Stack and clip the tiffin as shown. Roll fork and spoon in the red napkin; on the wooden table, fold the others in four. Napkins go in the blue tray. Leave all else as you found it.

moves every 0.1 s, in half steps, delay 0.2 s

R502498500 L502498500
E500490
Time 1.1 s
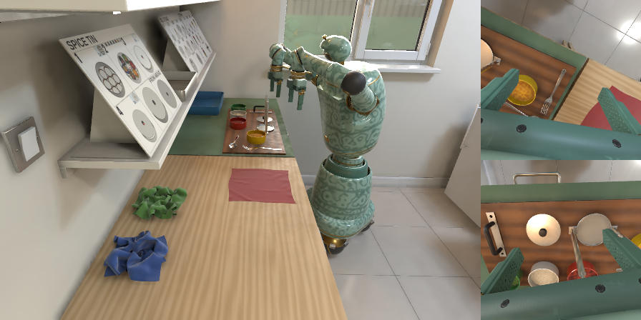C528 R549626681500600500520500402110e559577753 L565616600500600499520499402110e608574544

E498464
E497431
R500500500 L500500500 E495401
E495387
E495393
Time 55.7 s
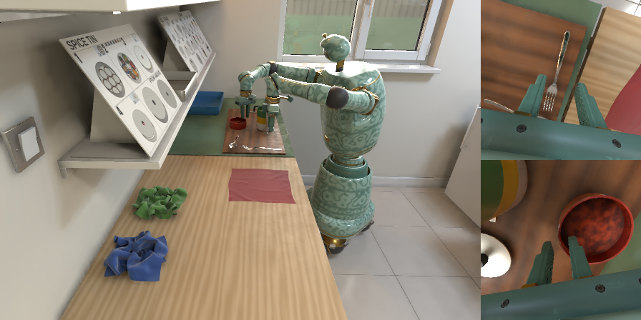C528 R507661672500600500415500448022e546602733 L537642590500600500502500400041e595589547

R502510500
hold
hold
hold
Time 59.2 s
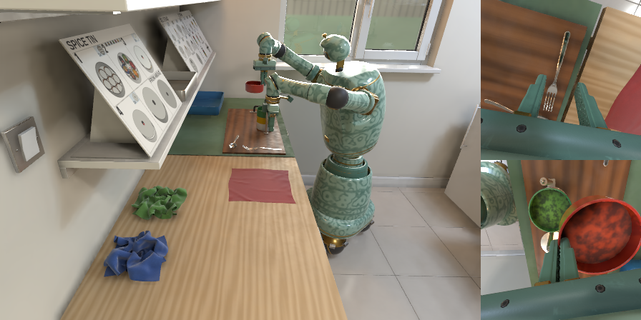C528 R536609662499600501401499483002e555572729 L537642590501600500502500400041e595589547

R554512493500504498500
R540522496
R524530496500502500500
R512538498
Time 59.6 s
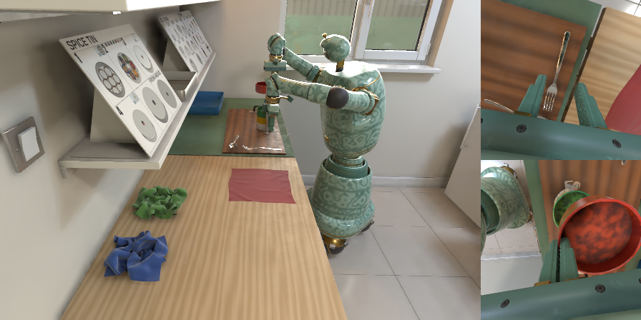C528 R547612660500600501401500486002e554574729 L537642590500600500502500400041e595589547

R504542500
R500542500
R500542500
R500538500
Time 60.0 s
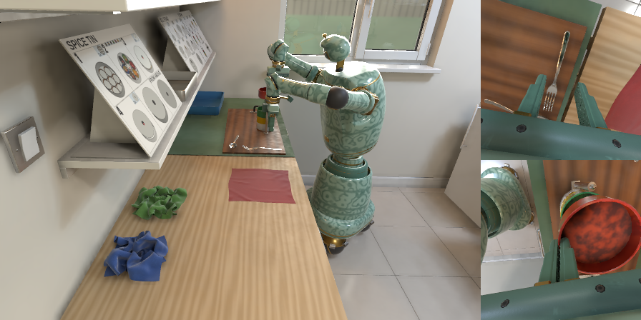C528 R548619660500600501401500487002e551579730 L537642590500600500502500400041e595589547

R500532502
R502522502
R502514500
hold
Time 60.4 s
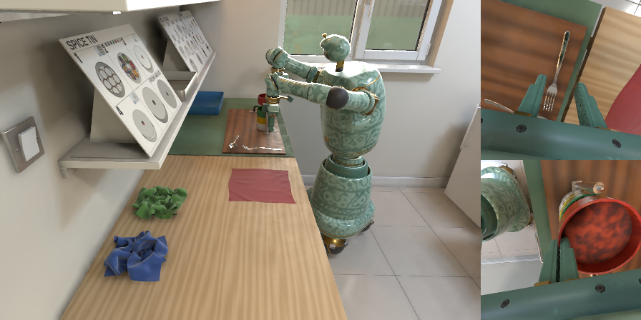C528 R548628660500600501401500487002e550584731 L537642590500600500502500400041e595589547

R502500500
hold
hold
R500500502
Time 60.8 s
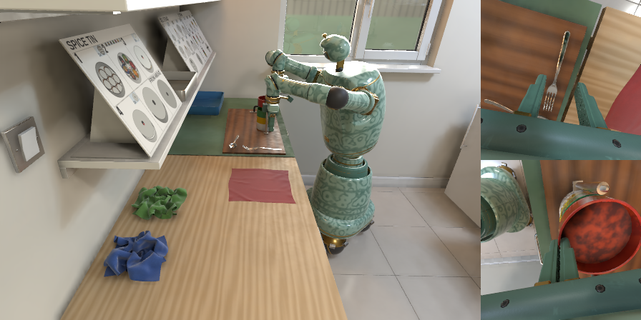C528 R548629660500600501401500487002e549584731 L537642590500600500502500400041e595589547

R500504502
R500508502
R500508502
R498506500
R500504500500500502500
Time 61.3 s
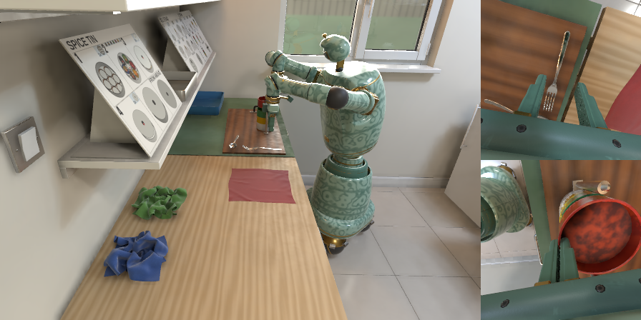C528 R548631660500600501401500487002e549585731 L537642590500600500502500400041e595589547

hold
hold
hold
R500498500
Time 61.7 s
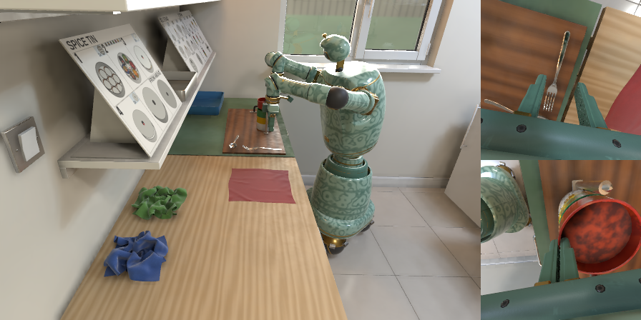C528 R548631660500600501401500487002e549586731 L537642590500600500502500400041e595589547

R500500500
hold
R502502502
R502502502
R502504500
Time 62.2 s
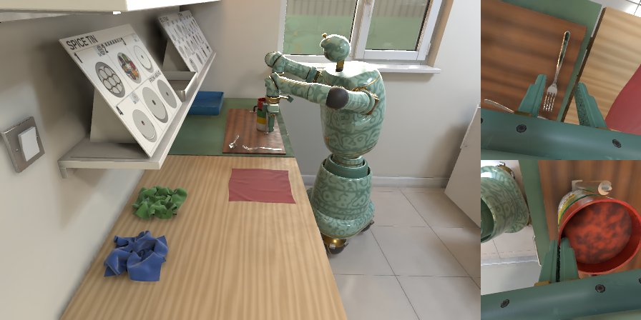C528 R548632660500600501401500487002e549586731 L537642590500600500502500400041e595589547

hold
R502502500
R500502500
R500504502
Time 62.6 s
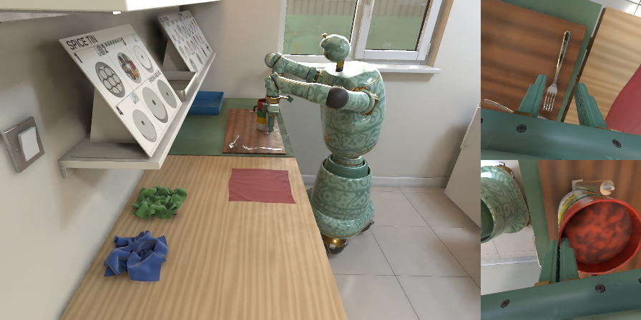C528 R548633660500600501401500487002e549587731 L537642590500600500502500400041e595589547

R502504500
R502502500
R502502500
R502502502
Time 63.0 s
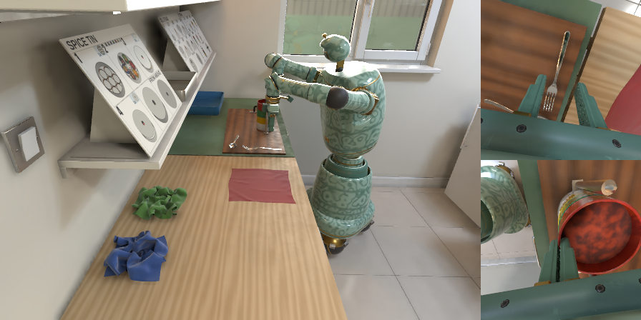C528 R548634660500600501401500487002e548588731 L537642590500600500502500400041e595589547

R502502502
R500502500
R500502500
R500504500
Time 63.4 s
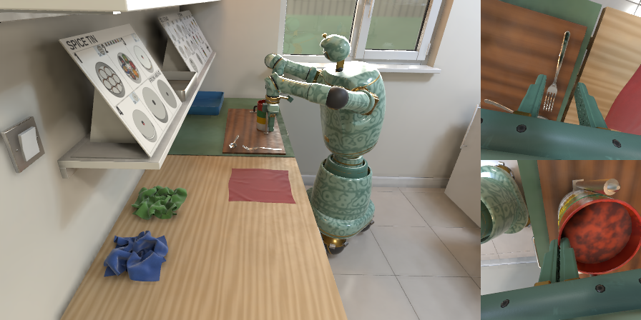C528 R548635660500600500401500487002e548588732 L537642590500600500502500400041e595589547

hold
R500498500
hold
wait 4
R502498500500500500520
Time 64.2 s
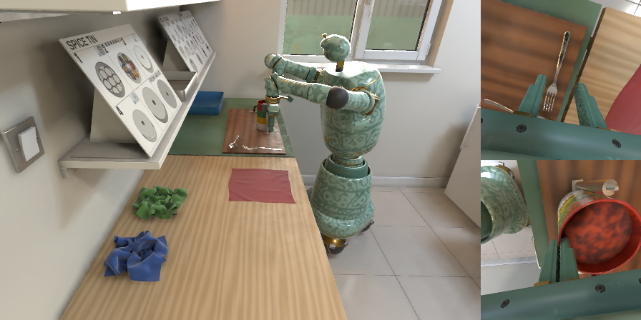C528 R548635660500600500401500487002e548588732 L537642590500600500502500400041e595589547

hold
hold
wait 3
R502488500
R502476500
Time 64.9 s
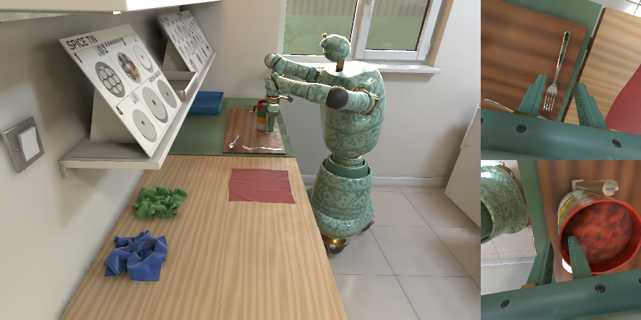C528 R548635660500600500401500487022e548588732 L537642590500600500502500400041e595589547

R502462504500498500500
R504454508500494498500
R502450514498486500500
R504454520500478500503
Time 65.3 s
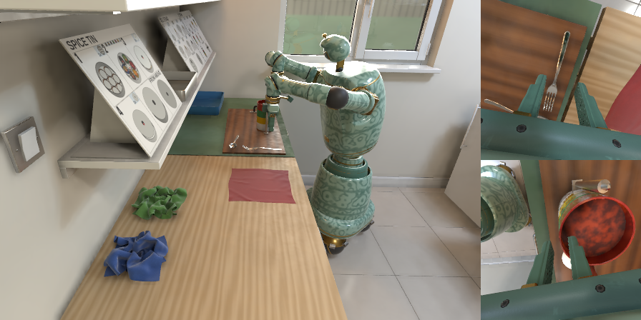C528 R548628661500600500401500485022e550584732 L537642590500600500502500400041e595589547

R504464526500472500500
R504472532500468500500
R502478534500466500500
R502482534500464500500
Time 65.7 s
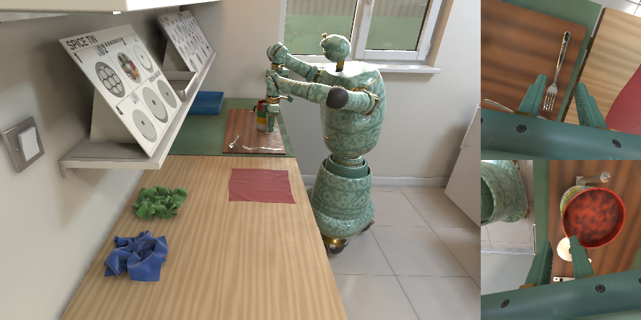C528 R548620666500600500406500466025e553578737 L537642590500600500502500400041e595589547

R500488534500464500500
R496494534502466500504
R492502532502466500500
R490508532500464500500
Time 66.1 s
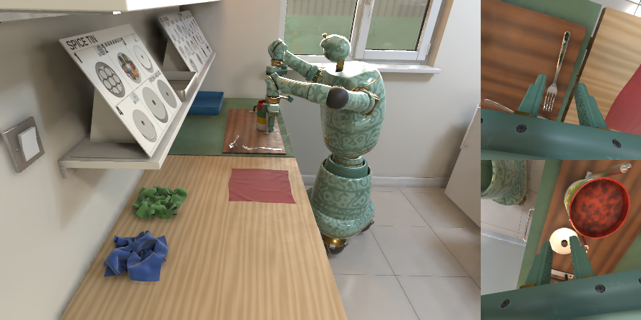C528 R548617673500600500418500443029e556577744 L537642590500600500502500400041e595589547

R490510532500464500500
R490512532500464500504
R488512530500466500500
R488512532500466500500
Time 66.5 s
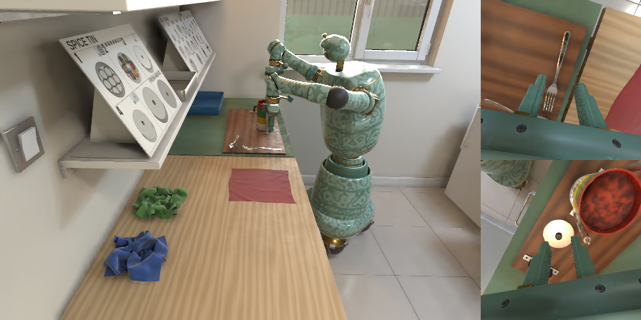C528 R545620680500600500436500423033e558578750 L537642590500600500502500400041e595589547

R488510532502464500500
R490510532502464500504
R490512530500466500500
R488516530500466500500
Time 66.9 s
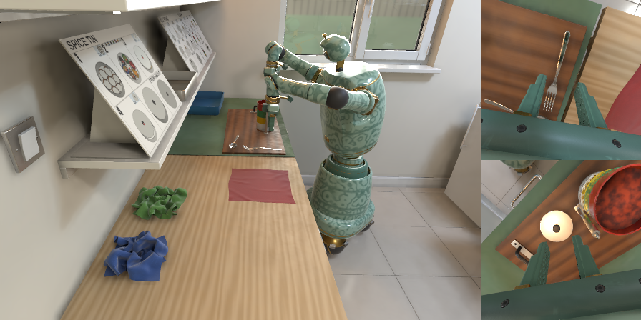C528 R543622686500600500458500409037e560579755 L537642590500600500502500400041e595589547

R486526528500464500500
R486538526500464502503
R488554520500468502500
R488570514502474500500
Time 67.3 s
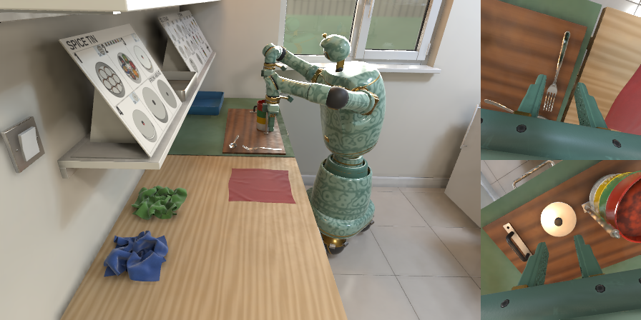C528 R539629693500600500486500401040e561583761 L537642590500600500502500400041e595589547

R490580508502482500500
R494584504500488500500
R498578502
R500568502
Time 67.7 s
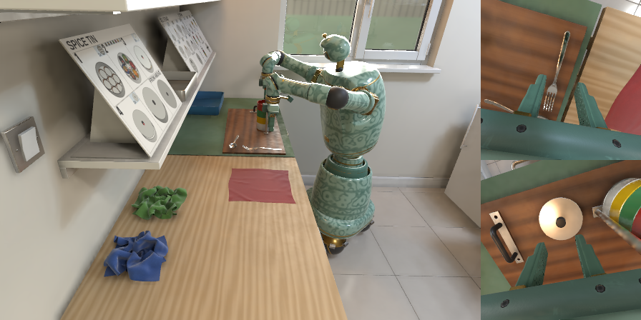C528 R538647694500600500499500400040e560591763 L537642590500600500502500400041e595589547

R500548502
R500530500
R500514500
R502504500
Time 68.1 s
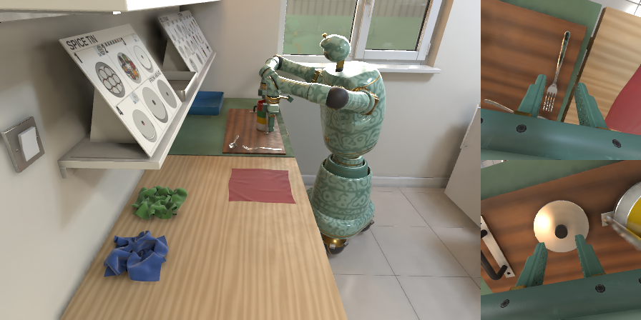C528 R537656695500600500499500400040e559596764 L537642590500600500502500400041e595589547

R502498500500498500500
hold
hold
R502504500
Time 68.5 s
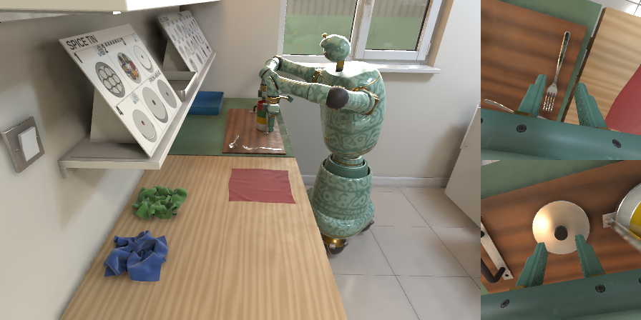C528 R538656694500600500500500400040e559596764 L537642590500600500502500400041e595589547

R502508500
R502516500
R500524500500500502497
R500532500
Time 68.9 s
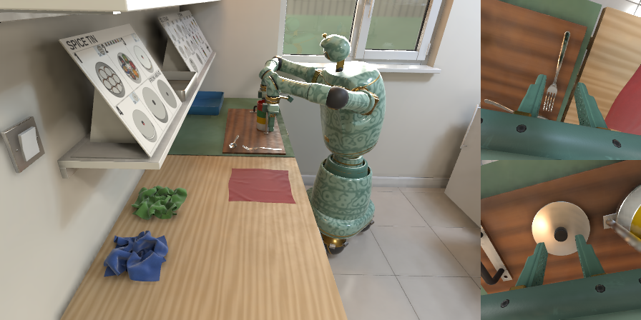C528 R538658694500600500499500400040e558597763 L537642590500600500502500400041e595589547

R502534500500500500500
R502532500
R502526500
R500520500
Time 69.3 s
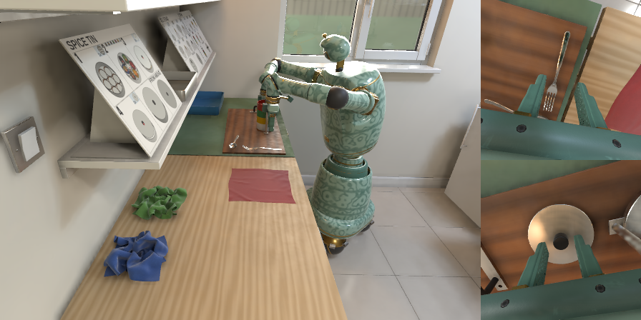C528 R538665694500600500499500400037e558601763 L537642590500600500502500400041e595589547

R502512500
hold
hold
hold
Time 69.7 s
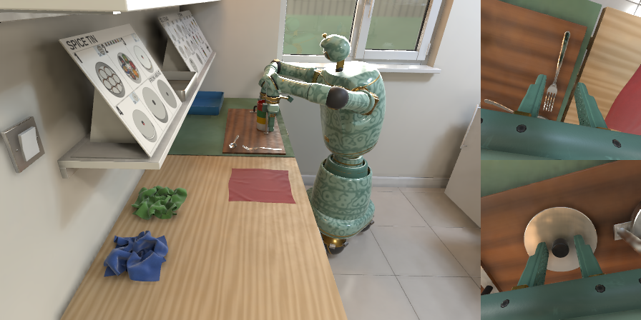C528 R538668694500600500499500400037e557603763 L537642590500600500502500400041e595589547

R500500500500500500463
hold
hold
hold
hold
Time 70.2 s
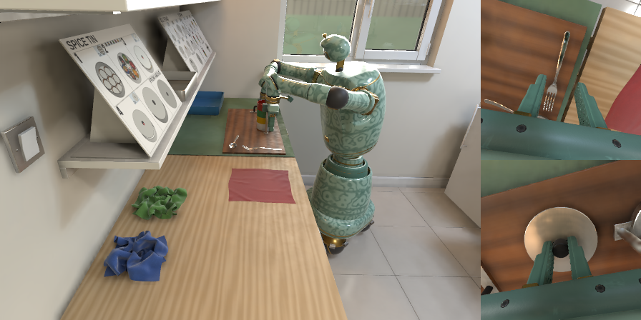C528 R538668694500600500500500400020e557603763 L537642590500600500502500400041e595589547

hold
R500492500
R502484500
R502472500
R502460500
R502450500
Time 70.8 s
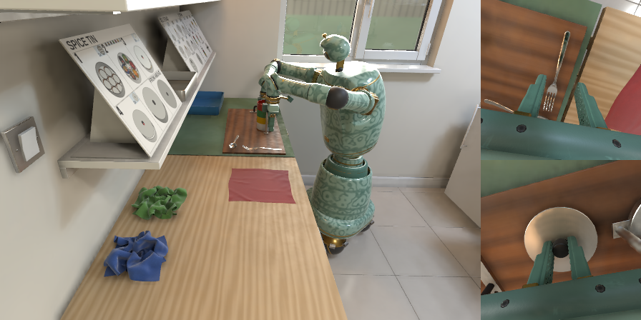C528 R538664694500600500499500400020e558601763 L537642590500600500502500400041e595589547

R502442500
R502436498
R502432498
R502430496
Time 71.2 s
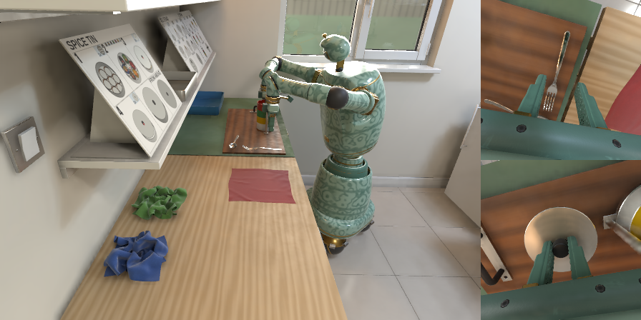C528 R538654694500600500499500400020e559595763 L537642590500600500502500400041e595589547

R502428496
R502426496
R502424496
R502424496
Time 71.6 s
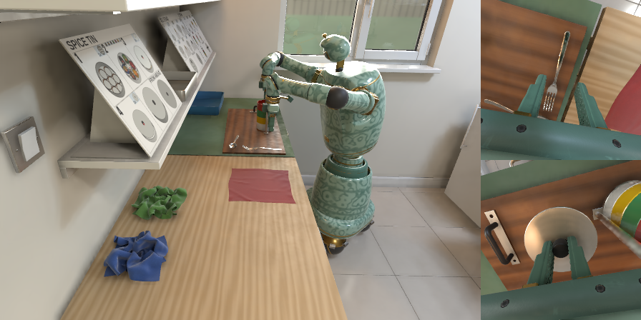C528 R538637693500600500499500400020e560588762 L537642590500600500502500400041e595589547

R502426496
R502430490
R502436482
R500448468
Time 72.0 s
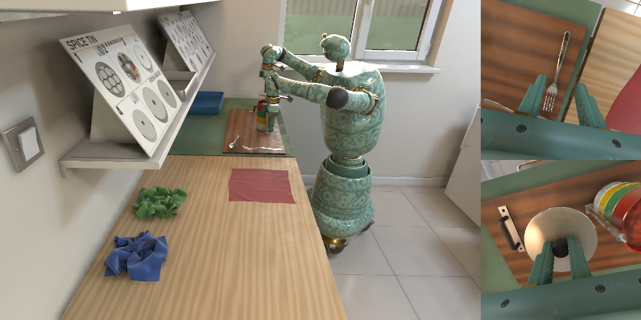C528 R538623692500600500499500400020e562580759 L537642590500600500502500400041e595589547

R497460454
R495472440
R495480432
R497486428
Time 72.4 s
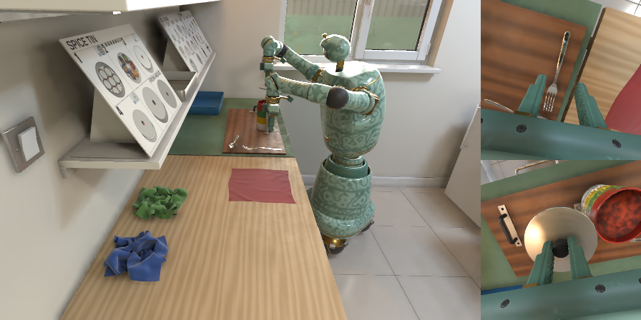C528 R537614683500600501499501400020e560573750 L537642590500600500502500400041e595589547

R497490428
R497496430
R497500434
R499508446
